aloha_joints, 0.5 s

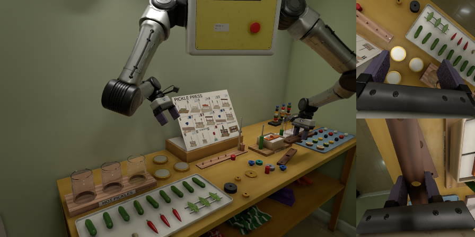R joints -23 51 -9 88 59 -63 60, 225 -498 126, -8 15 -99, 87 49 0, 35. L joints -41 21 1 135 53 -104 76, 93 214 279, -35 -51 -79, -84 55 2, 94. Torso joints 741. Base. Camera -874 232 594, 95 -5 -31, -5 -100 0
[-0.716, 0.375, 0.020, 2.349, 0.930, -1.814, 1.331, 1.00, -0.409, 0.883, -0.156, 1.529, 1.022, -1.092, 1.053, 0.37, 0.741, 0.000, 0.000, 0.000]

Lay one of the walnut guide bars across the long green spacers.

[-0.716, 0.375, 0.020, 2.349, 0.929, -1.814, 1.332, 1.00, -0.228, 0.899, -0.205, 1.739, 0.988, -1.345, 1.272, 0.00, 0.741, 0.000, 0.000, 0.000]
